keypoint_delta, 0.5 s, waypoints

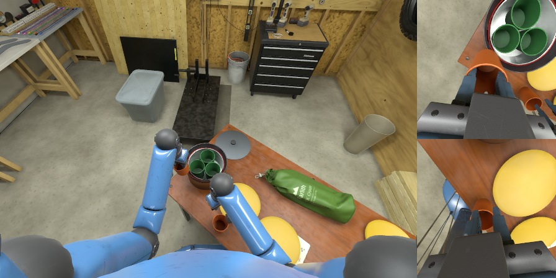R 42 767 219, 0 100 1, 86 -1 51, 24. L -125 691 371, 4 99 14, 96 0 -28, 37. Base. Head 0 54. Camera 927, 0 81 59, 100 0 0

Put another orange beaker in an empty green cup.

R510535444501501496500501499 L501500500503501499495500501 B500500500
